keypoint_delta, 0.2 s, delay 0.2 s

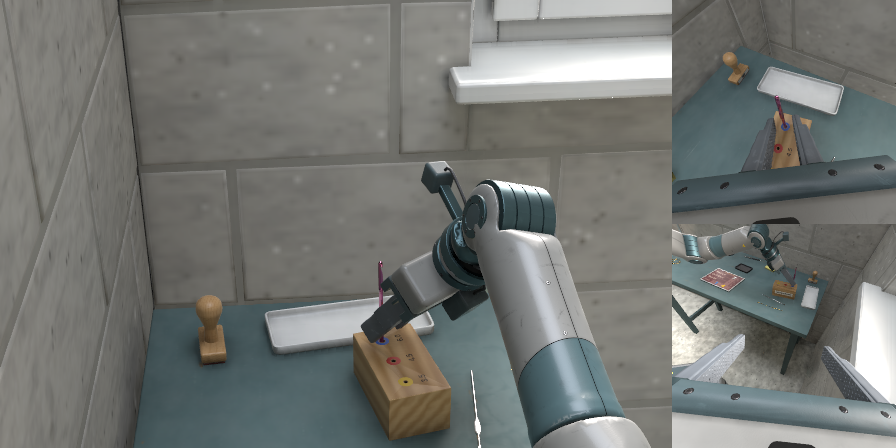R 547 488 1221, -72 63 -29, -37 0 93, 128. L 43 699 1040, -42 76 50, 76 -1 65, 28. Camera 784, -1 48 88, 100 2 0

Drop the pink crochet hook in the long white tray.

R500500500 L500500500478501481521500518
